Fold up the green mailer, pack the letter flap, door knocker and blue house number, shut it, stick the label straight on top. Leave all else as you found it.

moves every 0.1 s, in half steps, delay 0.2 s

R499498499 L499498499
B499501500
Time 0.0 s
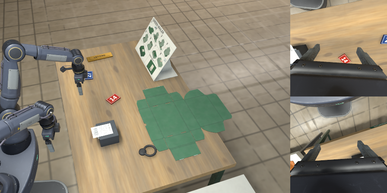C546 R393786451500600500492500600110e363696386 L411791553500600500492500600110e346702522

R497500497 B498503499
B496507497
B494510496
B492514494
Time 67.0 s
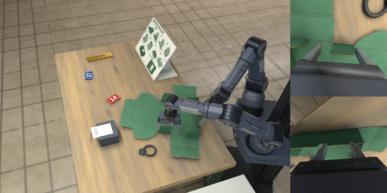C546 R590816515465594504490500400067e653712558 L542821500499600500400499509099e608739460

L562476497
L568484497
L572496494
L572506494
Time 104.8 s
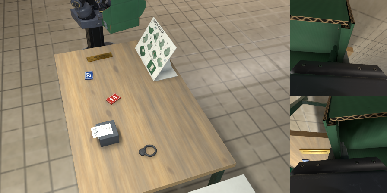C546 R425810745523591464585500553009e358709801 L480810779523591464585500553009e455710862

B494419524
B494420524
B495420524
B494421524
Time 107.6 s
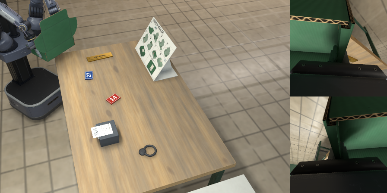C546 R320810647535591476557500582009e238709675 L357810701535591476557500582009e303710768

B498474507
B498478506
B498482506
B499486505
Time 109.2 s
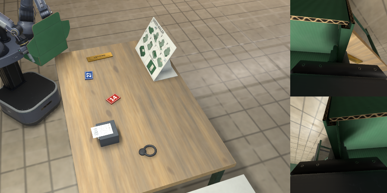C546 R313810635536591478553500585009e230709659 L348810690536591478553500585009e292710755

B513475516
B515471519
B517466521
B519462523
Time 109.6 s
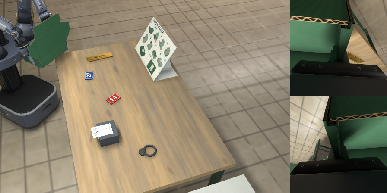C546 R316810627537591479549500587009e233709648 L348810684537591479549500587009e289710747

B521458526
B524454529
B526451531
B527449532
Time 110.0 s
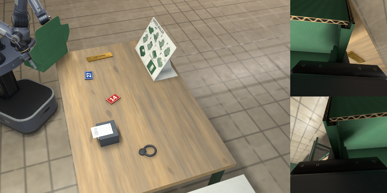C546 R322810615538591482542500591009e237709630 L350810674538591482543500591009e286710732

B528446534
B530443536
B531441537
B533438539
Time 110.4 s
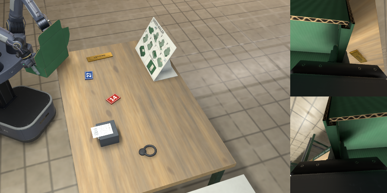C546 R331810600540591486533500594009e245709606 L353810661540591486534500594009e284710713

B534435541
B535434541
B535434541
B537432543
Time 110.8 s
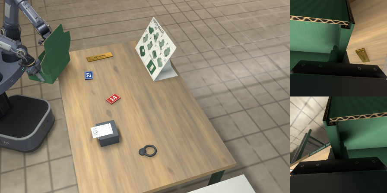C546 R344810583541591491522500597009e258709579 L359810646541591491522500597009e284711690

B537431543
B538430544
B537430544
B537431544
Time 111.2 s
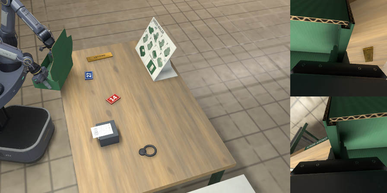C546 R360810567542591496510500599009e275709552 L367810631542591496510500599009e288710666

B537431544
B536433542
R498498502 B535433542
B535435541
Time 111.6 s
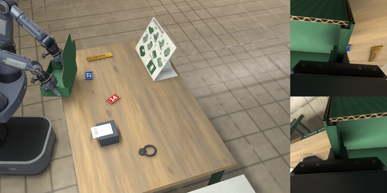C546 R378810552542591501497500600009e296709528 L377810618542591501497500600009e294710641

B534436540
B532439538
B531440538
B530443536
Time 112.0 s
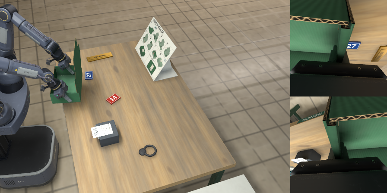C546 R397810541542591506486500599009e317709507 L387810606542591506486500599009e302710620

B529445535
B527449532
B525452530
B524454529
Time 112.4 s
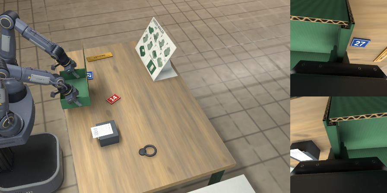C546 R413810533541591510476500597009e338709491 L398810597541591510476500597009e311710602

B521459526
B519462523
B517467520
B515471518
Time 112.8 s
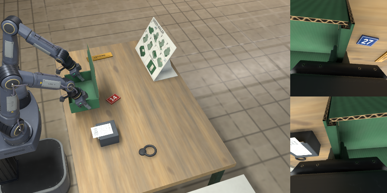C546 R426810529540591514468500595009e354709481 L406810590540591513469500595009e319710589

B513475516
B510480513
B508483511
B506488507
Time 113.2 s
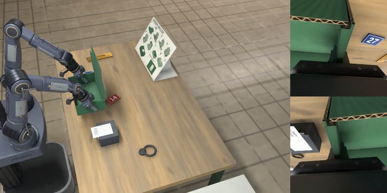C546 R434810526539591515464500593009e365709475 L411810587539591515464500593009e325710582

B504493504
hold
hold
hold
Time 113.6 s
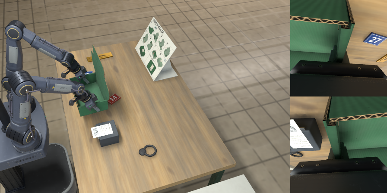C546 R437810526539591516463500593009e368709474 L413810586539591516463500593009e326710580

hold
R494524500 L496524500
R488548502500502500500 L492548503500502500500
R487560501 L492560503
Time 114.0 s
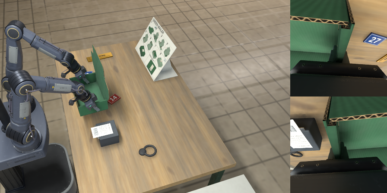C546 R437811526539591516463500593009e369709475 L413812586539591516463500593009e327711580

R488558502 L492560503500502500500
R489560500 L493560501
R493558501500500500500 L496558500
R496546498 L498544499
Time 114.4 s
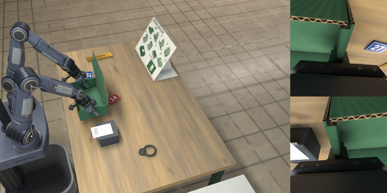C546 R435824526539591515464500593009e372712485 L411825587539591515464501593009e336713578

R498530499 L498528499
L498512499
R496502498 L498504499
R498502499
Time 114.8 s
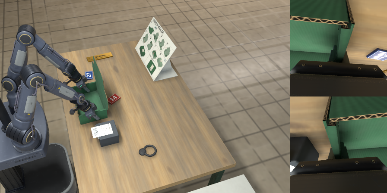C546 R434831526539591515464500593009e374714491 L411831587539591515464500593009e342715575

hold
R498502499500500500513 L498502499500500500513
hold
hold
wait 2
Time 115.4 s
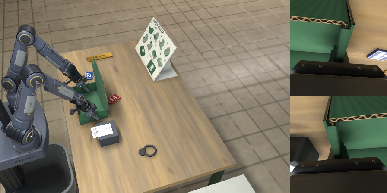C546 R434831526539591515464500593022e374714491 L411831587539591515464500593013e341715575

hold
R498490499 L498490499
R496446500497500507500 L496446500497500507500
R496400498495500513540 L493400501496500514540
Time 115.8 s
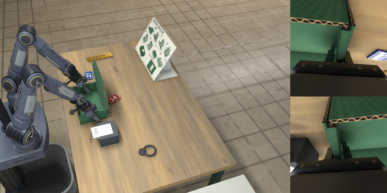C546 R434831526539591515464500593022e374714490 L411831587539591515464500593022e341715575

R502384486496508516540 L490382513494500515540
R511404468496516516540 L489402532494500515540
R536440435499534513540 L489438573495498511540
R554478403501550507531 L487478607498498506540
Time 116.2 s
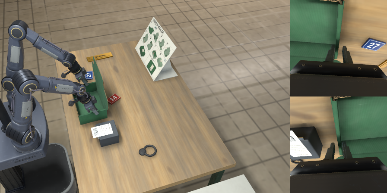C546 R435811523531595510469499595033e370710473 L410811591530595512464500593029e327712585

R564496384500560504500 L485496628498498504537
R567500381500562504500 L484498632
R573504388500562504500 L483498634501500503500
R581508400501562503500 L486502631501498503500
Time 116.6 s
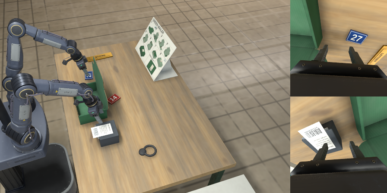C546 R448808502528596500508498600064e373711470 L407808615527596510463500593065e324714592

R595518423501560503500 L498512629499498502500
R610528435501562503500 L508524629499498502500
R614534446501560503500 L516532626
R610532449501560503500 L521534621501498503500
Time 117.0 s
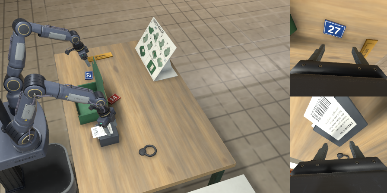C546 R467812485523597489550498586064e387717477 L406811642525596510462500593080e330720601

R613530448503562503500 L521534626501498503500
R612530450503560503500 L521534621
R589524459502546501500 L514526597500500500500
R568518468500536500500 L510518574500498500500
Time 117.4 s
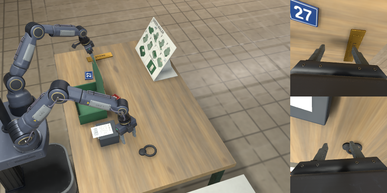C546 R491819474513598483582500557064e408737483 L411818668523597509462500592080e341734614

R557512474500530500500 L510514558
R552512474500526500500 L509514556502498501500
R535510484503518499500 L505510539
L502502516
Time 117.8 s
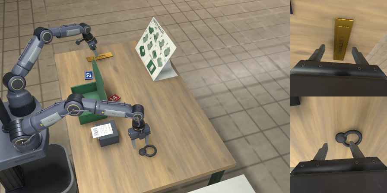C546 R504822468507598480593501536064e422757480 L413822682522597509461500592080e347747621

hold
hold
L498500499500500500500
hold
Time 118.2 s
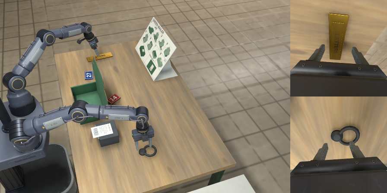C546 R506823468507598481595500533064e423761479 L414823684522597510461500592080e348750622

R496512498498506499500 L504504500
R492544499494520500500 L522516499498502504500
R491566501492526499500 L534532497498502506500
R496556500496518498500 L529546497
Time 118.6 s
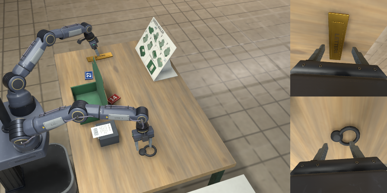C546 R505827468506598479596500527064e424762480 L415824685521597509461500592080e350753623

R496530500500506500460 L513544499499500502500
R494512498500500500460 L503538499
R494484500500496500460 L498526499500500500460
R488434502500492500500 L498512499500500500460
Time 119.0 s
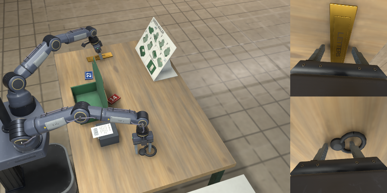C546 R505835468504597476598500519064e425766481 L420833684519598508462500592080e355762624

R479394504501480498460 L496486494500502500460
R459384511501458498460 L493448486500504500500
R439404516500442500473 L487420473501508498460
R426434521499436502500 L477430447501518498460
